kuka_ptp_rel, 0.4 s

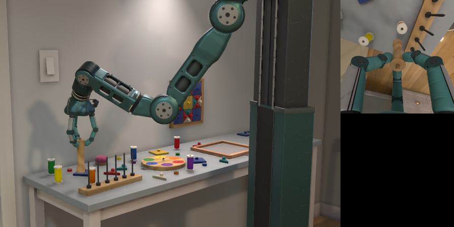R joints 18 27 94 -31 -94 -137, 511 -201 159, 0 0 -100, -32 95 -1, 23, tips 0 -19 152, 18 10 152, -17 10 152. Torso joints 696. Base. Camera 650 1326 481, -28 -95 -15, -96 28 1

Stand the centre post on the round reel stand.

PTP_REL {A1 8.22, A2 -2.74, A3 10.60, A4 -1.44, A5 -7.49, A6 -2.59}
GRIP(7.9)
